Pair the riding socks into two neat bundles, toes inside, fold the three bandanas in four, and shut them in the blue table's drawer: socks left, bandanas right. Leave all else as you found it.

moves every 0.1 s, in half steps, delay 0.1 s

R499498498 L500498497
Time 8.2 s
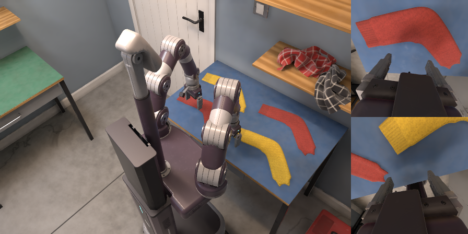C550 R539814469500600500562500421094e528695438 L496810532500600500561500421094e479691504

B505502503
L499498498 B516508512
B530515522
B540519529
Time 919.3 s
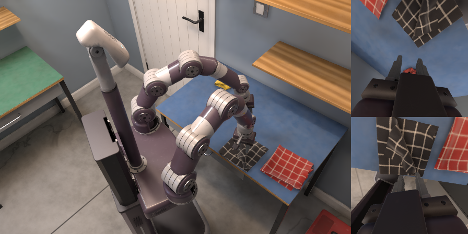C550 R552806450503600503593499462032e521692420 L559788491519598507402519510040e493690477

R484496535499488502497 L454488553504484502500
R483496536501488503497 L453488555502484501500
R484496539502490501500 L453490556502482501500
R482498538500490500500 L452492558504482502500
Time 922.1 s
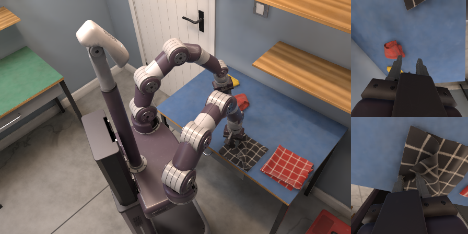C550 R544826468500600500595500469034e521711436 L538785517515598515403517484040e482684485

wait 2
R498500499
R493500501
R491504500
R496508500499500497500
R499510497
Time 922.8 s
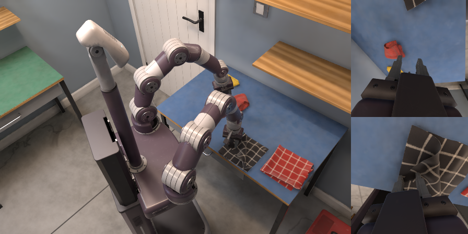C550 R543827469500600500595500469034e520712437 L538785517515598515403517484040e482684485

R499506497
hold
R499502497
hold
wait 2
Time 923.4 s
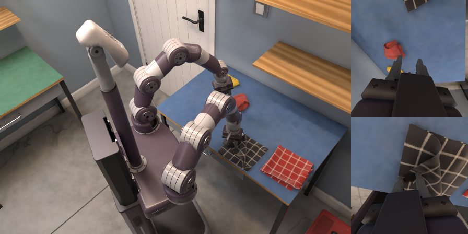C550 R543828469501600500595499469034e521712437 L538785517515598515403517484040e482684485

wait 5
R502500496500500500493
hold
R505502496
R505500496499500497500
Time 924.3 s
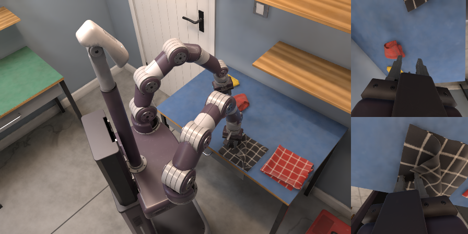C550 R543828469500600500595500469027e521712437 L538785517515598515403517484040e482684485

R505500496499500497493
R505500496
R505500496500500500496
R505500496
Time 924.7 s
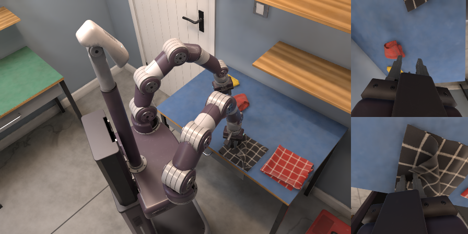C550 R544828468501600500595499469016e521712437 L538785517515598515403517484040e482684485

R504500497499500497496
R504500497
R504500497500500500496
R504500497500500500500
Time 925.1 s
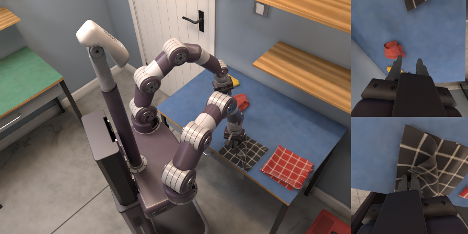C550 R545829468502600499595498469006e522713437 L538785517515598515403517484040e482684485

R504500497501500498497
R504500497499500497500
R504500497
hold
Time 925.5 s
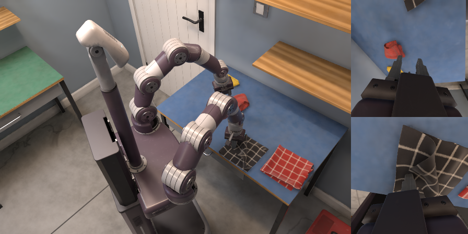C550 R546829468503600499595497469000e522713437 L538785517515598515403517484040e482684485

hold
hold
R499502497
hold
R499500497
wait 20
R499502497
hold
R499500497
hold
hold
hold
hold
hold
hold
R499502497
hold
hold
R501500498
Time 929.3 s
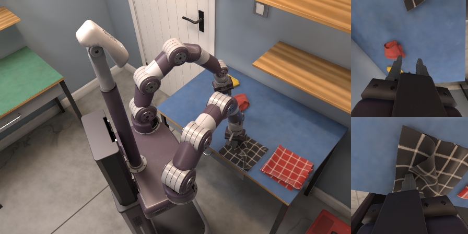C550 R546829468503600499595497469000e522713437 L538785517515598515403517484040e482684485

hold
hold
hold
R499502497
hold
R499500497
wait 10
R499494497
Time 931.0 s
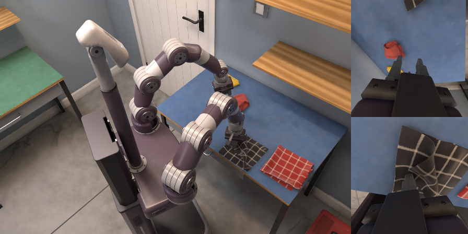C550 R546829468503600499595497469000e522713437 L538785517515598515403517484040e482684485

R499486497500500500508
R498484499
R498486499502498501519
R501492498502496501500
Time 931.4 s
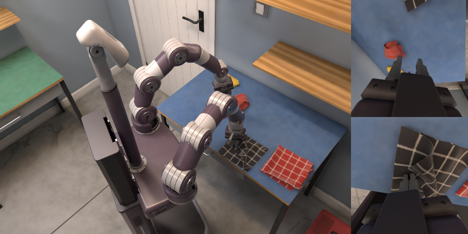C550 R546826468502600499595497469023e522711436 L538785517515598515403517484040e482684485

R505496496501496503512
R506498497501496503500
R508498497501496503505
R506498497
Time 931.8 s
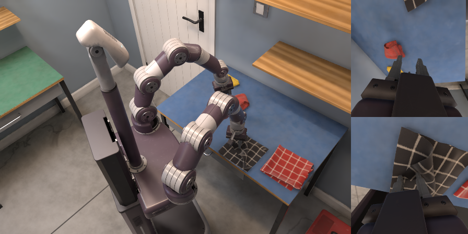C550 R548826467501600500596499473040e523711435 L538785517515598515403517484040e482684485

R504498497500498500500
R499500497500498500500
hold
hold
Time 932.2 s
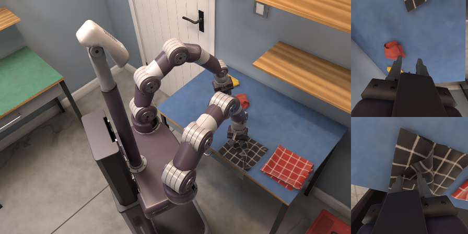C550 R548826467500600500596500474040e523712435 L538785517515598515403517484040e482684485

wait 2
R499500502500506500500
R500502509502518501500
R499506511502518501500
R500512504
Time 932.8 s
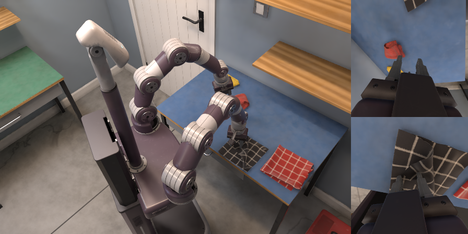C550 R548827468500600500594500466040e524713436 L538785517515598515403517484040e482684485

R500512500500502500500
R499508497
R498504499
R499504497
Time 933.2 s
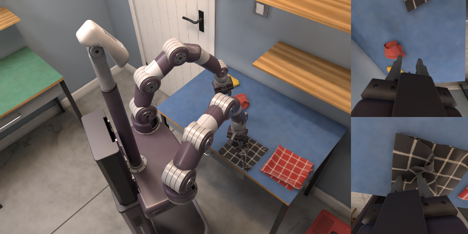C550 R548829469499600500593501464040e524715436 L538785517515598515403517484040e482684485

hold
hold
hold
R499502497
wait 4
R499502497500500500494
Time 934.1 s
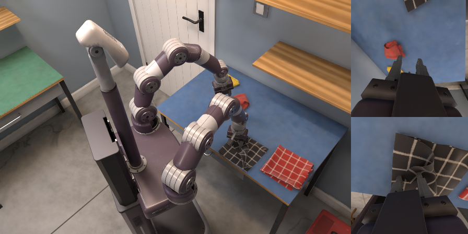C550 R548829469499600500593501464040e524715436 L538785517515598515403517484040e482684485

R502502496
R503502495500500500492
R503502495
R502502496500500500497
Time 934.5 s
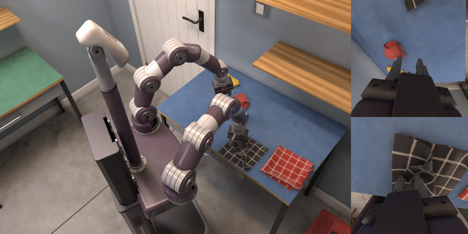C550 R549829469499600500593501464030e525715436 L538785517515598515403517484040e482684485

R505502496
R505502496500500500496
R505502496
R503502495500500500496
